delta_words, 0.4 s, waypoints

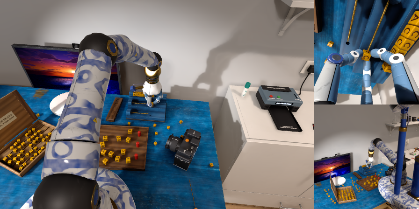R -7 658 725, -1 100 9, 26 -8 96, 18, tips 0 -16 146, 15 10 147, -14 8 146. Base. Camera 731, 2 68 73, 100 -3 0

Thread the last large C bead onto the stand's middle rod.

R right 0 open 1t500499500i501501500m499501500
